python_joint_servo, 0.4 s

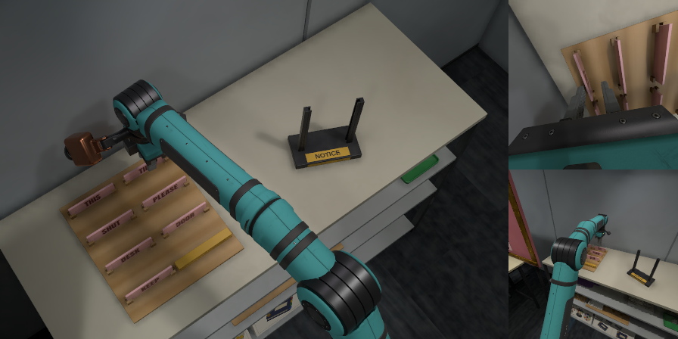R joints 1 29 67 3 83 -79, 951 -13 895, 2 4 -100, -98 22 -1, 30. Camera 281 356 2244, 31 -35 -89, -72 -70 2
arm.servo_j([0.025, 0.512, 1.162, 0.044, 1.442, -1.383])
arm.gripper.move(0.030)

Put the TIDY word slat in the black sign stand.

arm.servo_j([0.036, 0.561, 1.119, 0.038, 1.453, -1.446])
